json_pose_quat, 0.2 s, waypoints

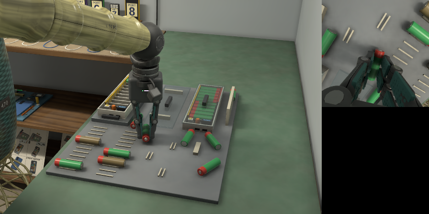R 630 -27 42, 0 1 -100, -96 -28 0, 18. Camera 879 -876 541, -22 87 -44, 97 25 1
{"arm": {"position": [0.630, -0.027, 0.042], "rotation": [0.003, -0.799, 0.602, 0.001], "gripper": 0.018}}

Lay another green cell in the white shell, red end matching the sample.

{"arm": {"position": [0.624, -0.013, 0.064], "rotation": [0.005, -0.812, 0.584, -0.003], "gripper": 0.012}}
